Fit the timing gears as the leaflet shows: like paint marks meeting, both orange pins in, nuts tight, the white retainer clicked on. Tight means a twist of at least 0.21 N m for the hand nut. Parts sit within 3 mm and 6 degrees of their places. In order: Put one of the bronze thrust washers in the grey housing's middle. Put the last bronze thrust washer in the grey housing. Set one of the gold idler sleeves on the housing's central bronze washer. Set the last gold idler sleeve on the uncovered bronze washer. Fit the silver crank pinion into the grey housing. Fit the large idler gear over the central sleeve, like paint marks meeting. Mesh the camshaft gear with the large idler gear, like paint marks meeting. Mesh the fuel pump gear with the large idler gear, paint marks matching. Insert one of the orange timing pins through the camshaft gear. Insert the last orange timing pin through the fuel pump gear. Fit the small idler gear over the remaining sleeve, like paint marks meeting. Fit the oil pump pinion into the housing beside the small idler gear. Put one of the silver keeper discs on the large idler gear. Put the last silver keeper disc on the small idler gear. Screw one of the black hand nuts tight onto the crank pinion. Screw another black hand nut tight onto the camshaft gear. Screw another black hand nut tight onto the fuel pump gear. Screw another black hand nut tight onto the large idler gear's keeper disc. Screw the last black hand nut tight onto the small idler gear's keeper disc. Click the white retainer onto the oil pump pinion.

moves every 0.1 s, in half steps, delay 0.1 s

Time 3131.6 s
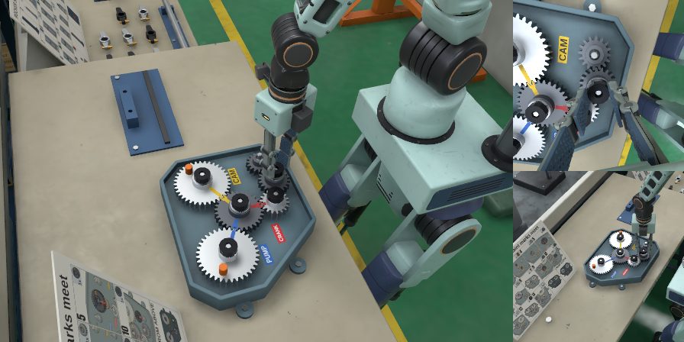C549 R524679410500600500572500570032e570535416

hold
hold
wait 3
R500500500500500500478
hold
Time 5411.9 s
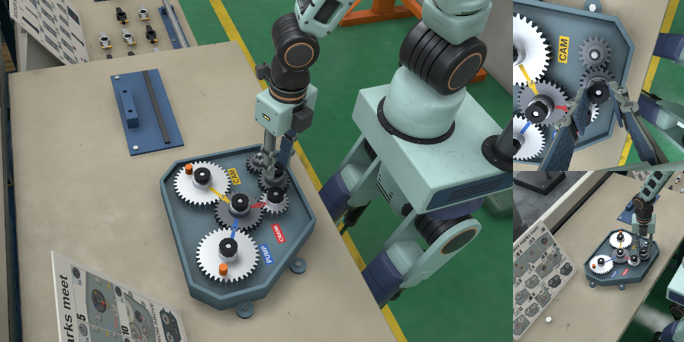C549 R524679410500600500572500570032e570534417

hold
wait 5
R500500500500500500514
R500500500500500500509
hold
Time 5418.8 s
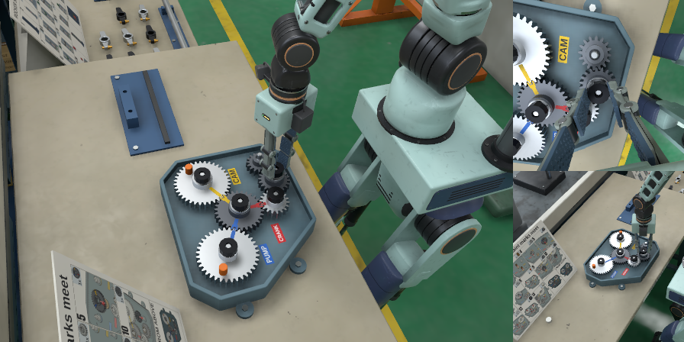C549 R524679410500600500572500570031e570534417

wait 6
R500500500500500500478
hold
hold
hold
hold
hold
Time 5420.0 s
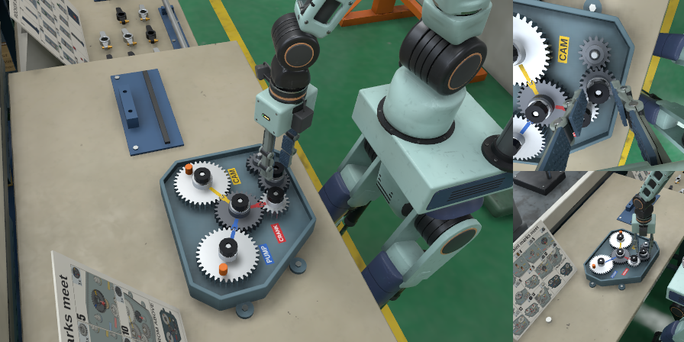C549 R524679410500600500572500570040e570534417

hold
hold
hold
hold
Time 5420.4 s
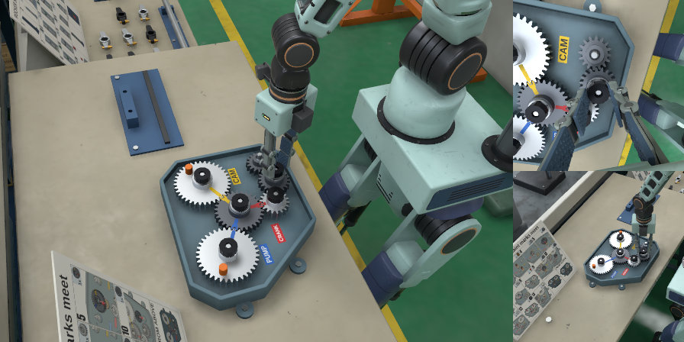C549 R524679410500600500572500570032e570534417

hold
hold
hold
R500500500500500500514
R500500500500500500509
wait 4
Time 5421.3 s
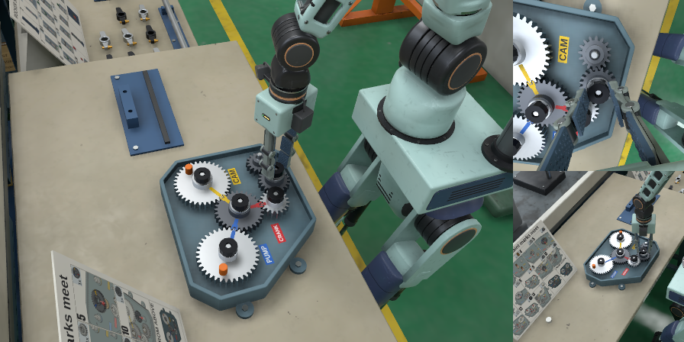C549 R524679410500600500572500570038e570534417

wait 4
R500500500500500500478
hold
hold
hold
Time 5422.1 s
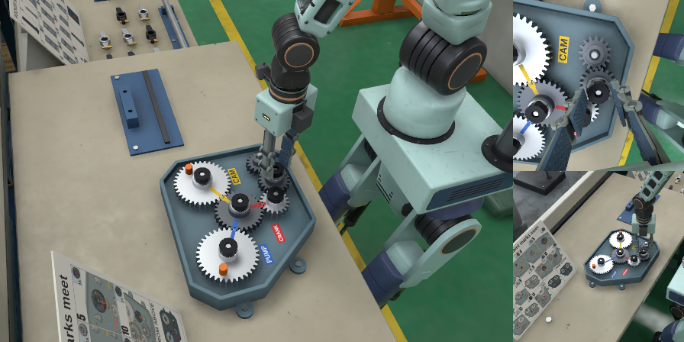C549 R524679410500600500572500570034e570534417

hold
hold
hold
hold
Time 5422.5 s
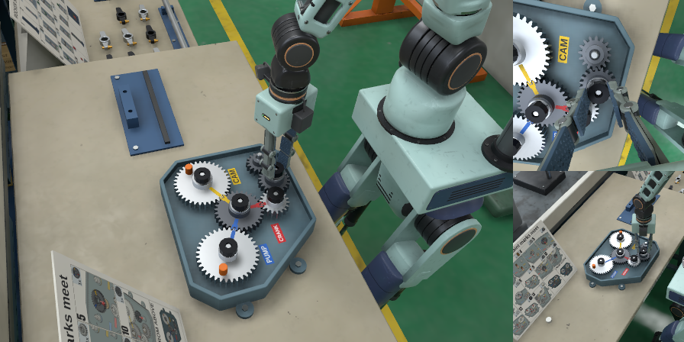C549 R524679410500600500572500570031e570534417

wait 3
R500500500500500500514
R500500500500500500509
hold
hold
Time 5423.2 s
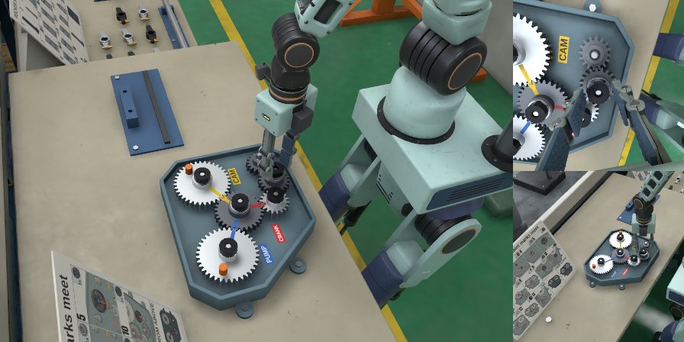C549 R524679410500600500572500570046e570534417

hold
hold
hold
hold
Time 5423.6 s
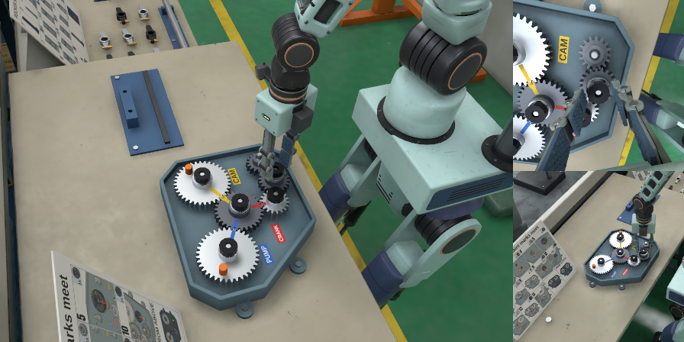C549 R524679410500600500572500570040e570534417

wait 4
R500500500500500500478
hold
hold
hold
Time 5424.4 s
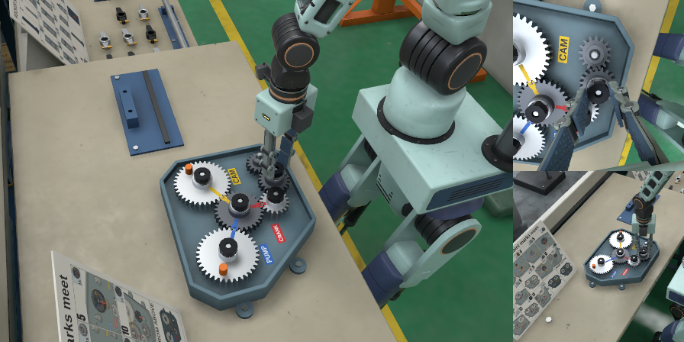C549 R524679410500600500572500570032e570534417

hold
hold
hold
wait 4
R500500500500500500515
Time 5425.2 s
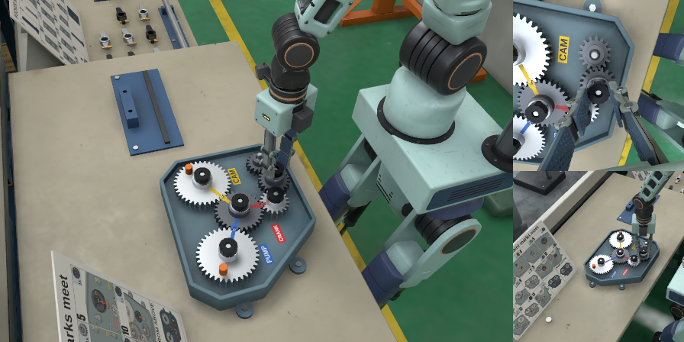C549 R524679410500600500572500570031e570534417

R500500500500500500509
hold
hold
hold
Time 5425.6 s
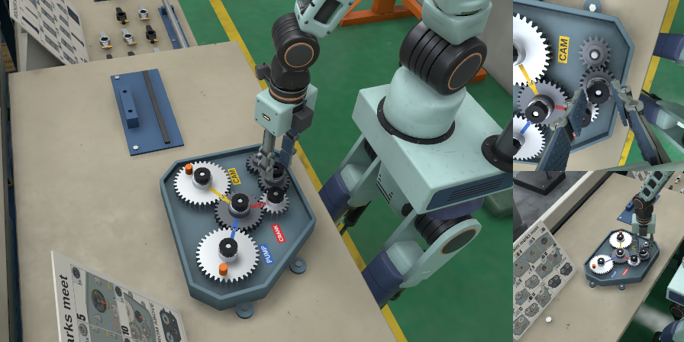C549 R524679410500600500572500570041e570534417

hold
hold
hold
R500500500500500500478
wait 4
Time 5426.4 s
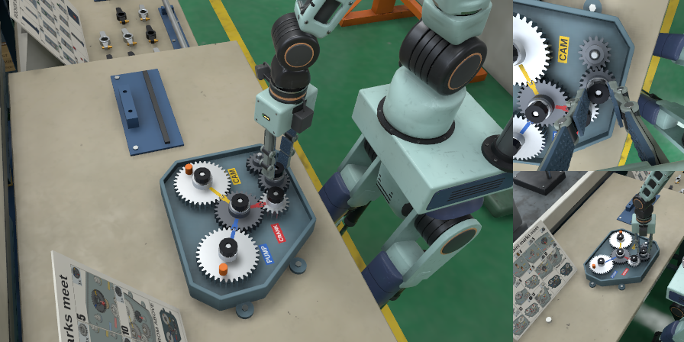C549 R524679410500600500572500570032e570534417

hold
hold
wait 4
R500500500500500500514
R500500500500500500509
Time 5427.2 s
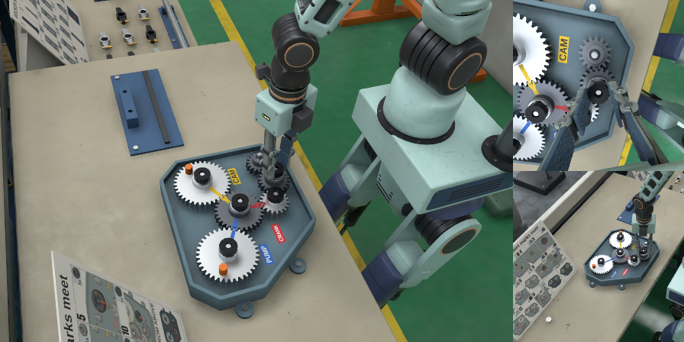C549 R524679410500600500572500570031e570534417

hold
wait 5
R500500500500500500478
hold
hold
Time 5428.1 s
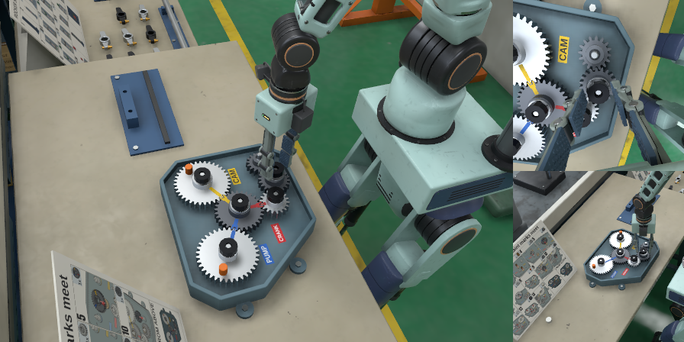C549 R524679410500600500572500570040e570534417

hold
hold
hold
hold
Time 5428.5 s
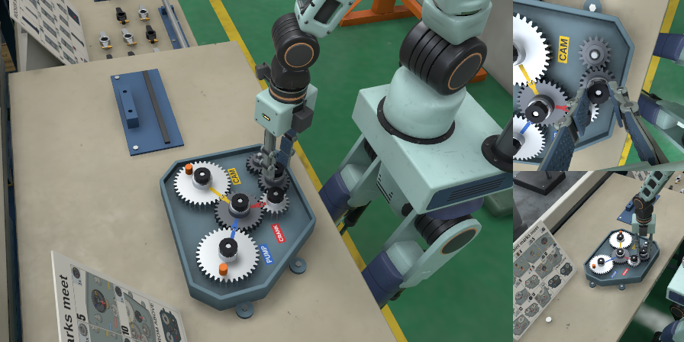C549 R524679410500600500572500570032e570534417

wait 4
R500500500500500500514
R500500500500500500509
hold
hold
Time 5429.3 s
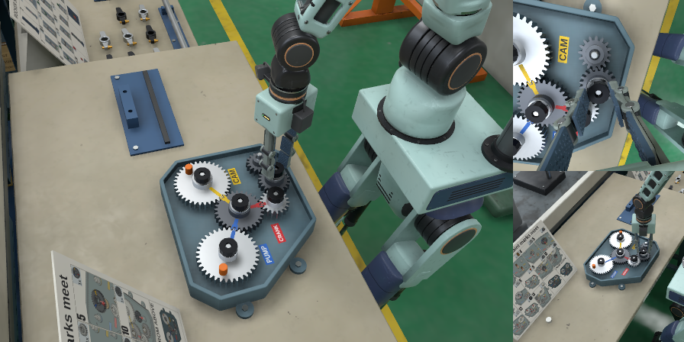C549 R524679410500600500572500570038e570534417

hold
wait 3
R500500500500500500478
hold
hold
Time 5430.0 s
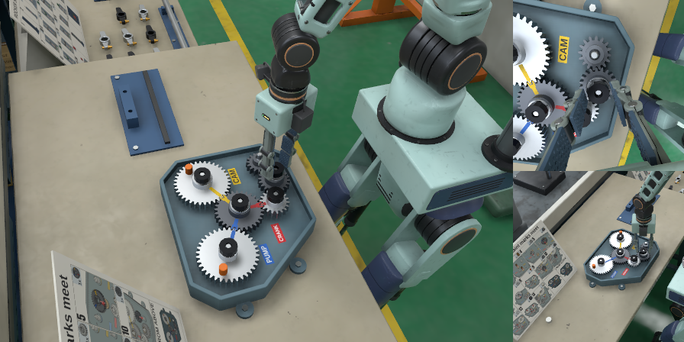C549 R524679410500600500572500570035e570534417

hold
hold
hold
hold
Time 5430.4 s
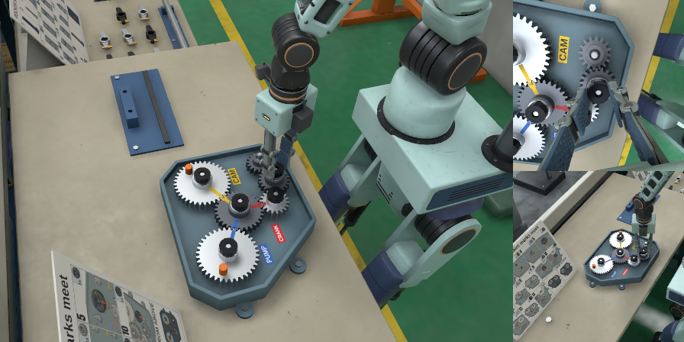C549 R524679410500600500572500570031e570534417

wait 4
R500500500500500500515
R500500500500500500509
hold
hold
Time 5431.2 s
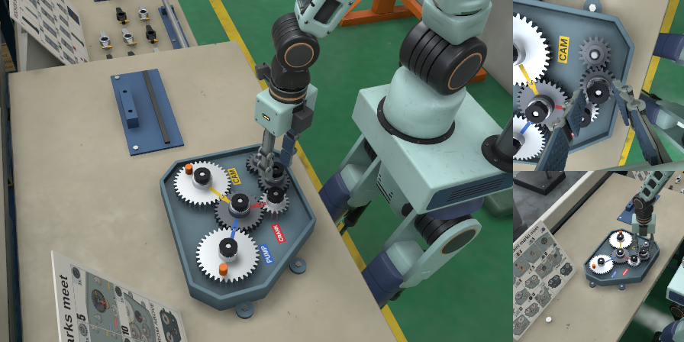C549 R524679410500600500572500570043e570534417

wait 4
R500500500500500500478
hold
hold
hold
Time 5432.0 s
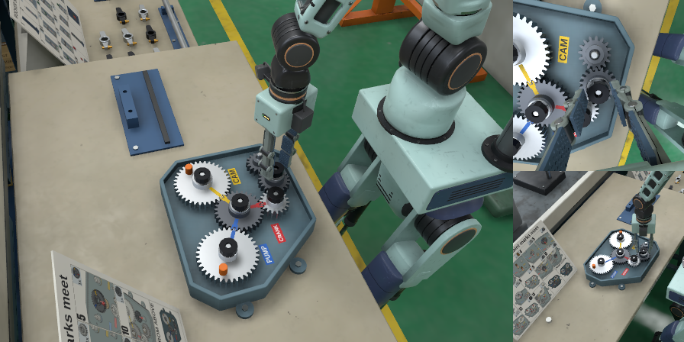C549 R524679410500600500572500570035e570534417

hold
hold
hold
hold
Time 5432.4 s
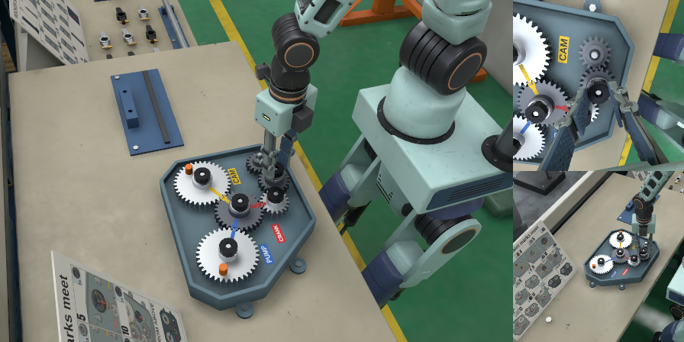C549 R524679410500600500572500570031e570534417

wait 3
R500500500500500500515
R500500500500500500509
hold
hold
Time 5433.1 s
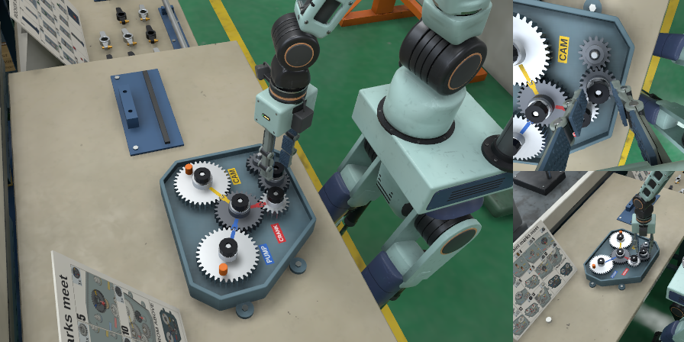C549 R524679410500600500572500570040e570534417

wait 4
R500500500500500500478
hold
hold
hold
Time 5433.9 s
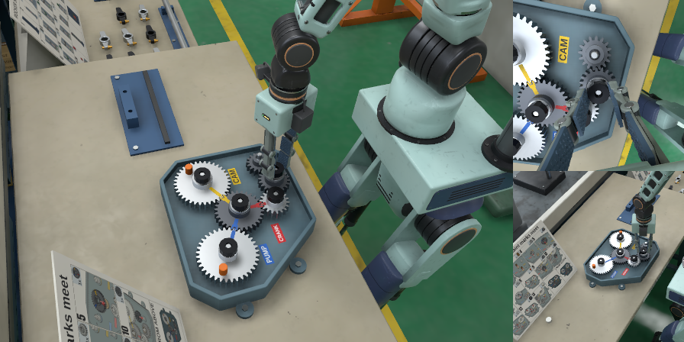C549 R524679410500600500572500570032e570534417

hold
hold
hold
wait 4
R500500500500500500515
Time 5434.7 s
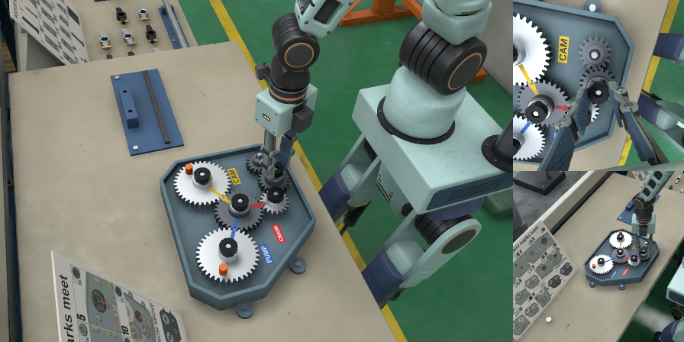C549 R524679410500600500572500570031e570534417

R500500500500500500509
hold
hold
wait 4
R500500500500500500478
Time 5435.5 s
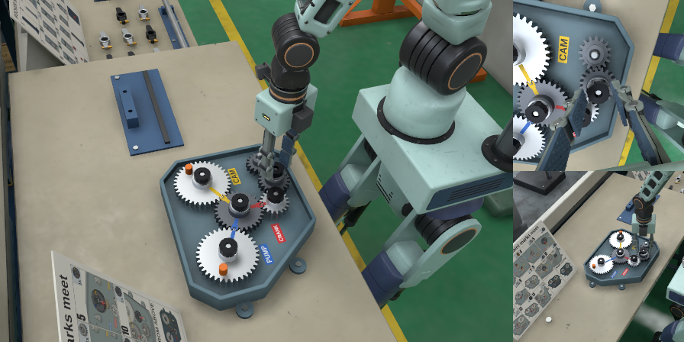C549 R524679410500600500572500570041e570534417

hold
hold
hold
hold
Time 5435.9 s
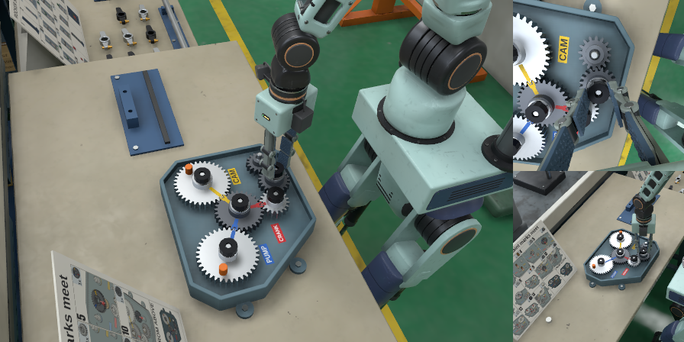C549 R524679410500600500572500570032e570534417

hold
hold
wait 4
R500500500500500500514
R500500500500500500509
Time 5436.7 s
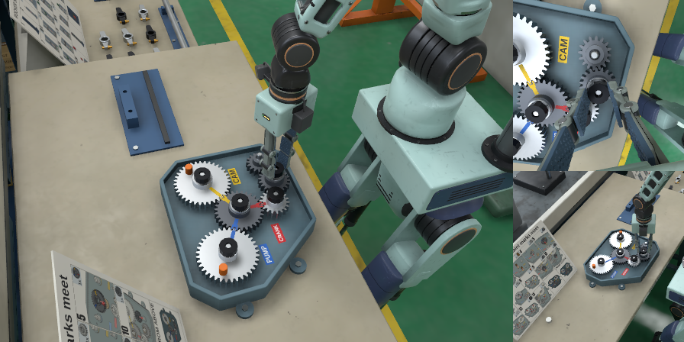C549 R524679410500600500572500570031e570534417

hold
hold
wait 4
R500500500500500500478
hold
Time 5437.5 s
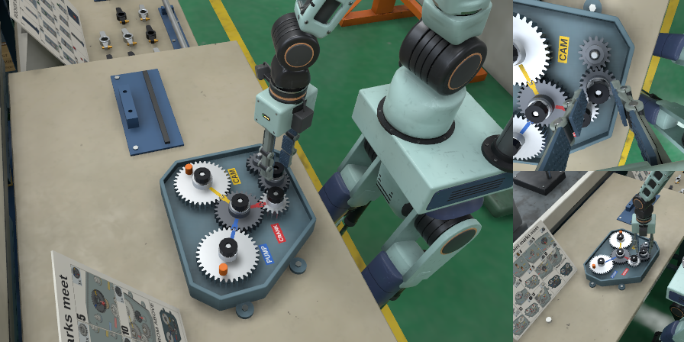C549 R524679410500600500572500570040e570534417

hold
hold
hold
hold
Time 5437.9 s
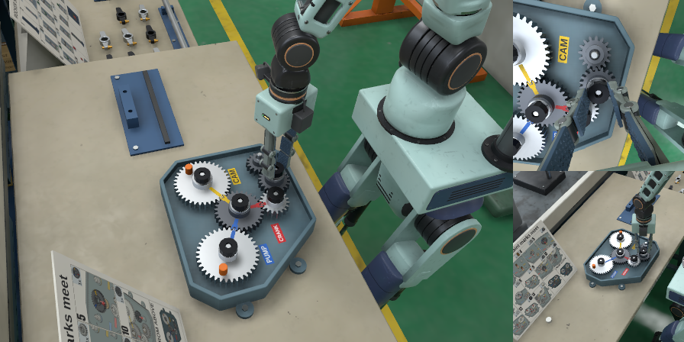C549 R524679410500600500572500570032e570534417

hold
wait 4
R500500500500500500515
R500500500500500500509
hold
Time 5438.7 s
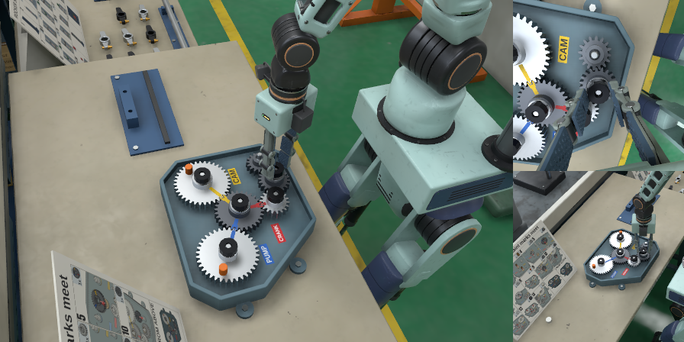C549 R524679410500600500572500570039e570534417

hold
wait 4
R500500500500500500478
hold
hold
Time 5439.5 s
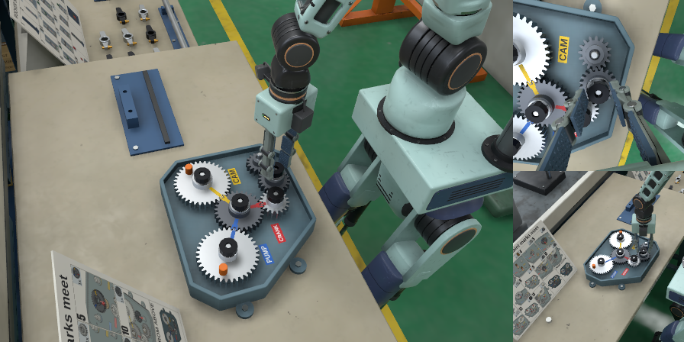C549 R524679410500600500572500570033e570534417

hold
hold
hold
hold
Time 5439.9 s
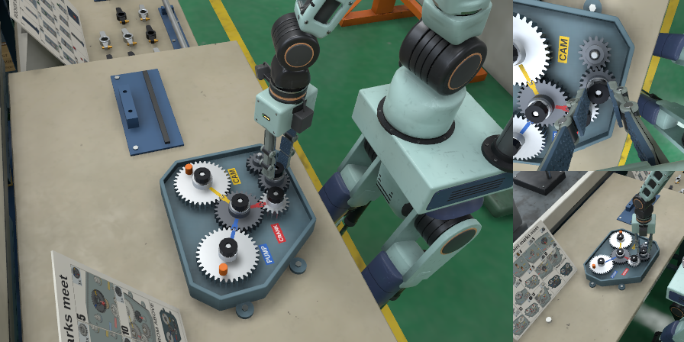C549 R524679410500600500572500570031e570534417

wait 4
R500500500500500500515
R500500500500500500509
hold
hold
hold
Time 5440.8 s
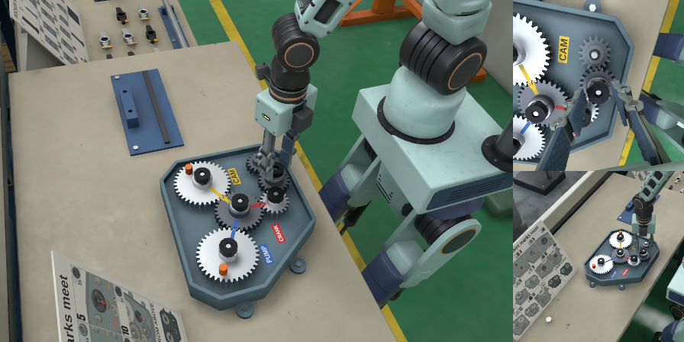C549 R524679410500600500572500570041e570534417

hold
hold
hold
R500500500500500500478
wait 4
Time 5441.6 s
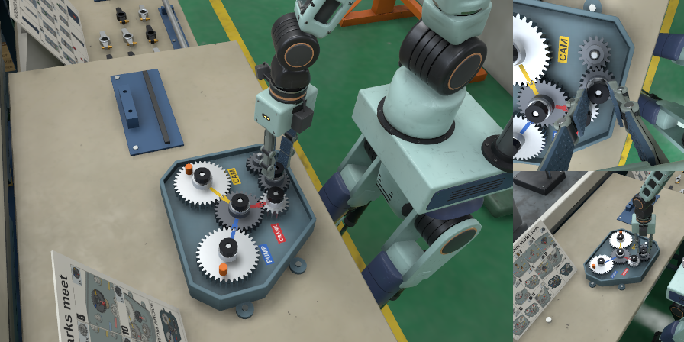C549 R524679410500600500572500570032e570534417

hold
hold
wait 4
R500500500500500500515
R500500500500500500509
